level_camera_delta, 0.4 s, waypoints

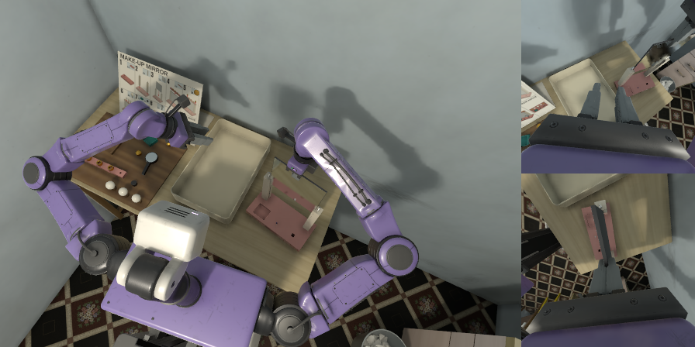R 150 787 392, 0 100 0, 60 0 80, 5. L -135 727 484, 65 71 27, 39 0 -92, 29. Base. Camera 1935, 4 89 45, 100 -4 0

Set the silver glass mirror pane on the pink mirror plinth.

R499600499500500500496 L500500500
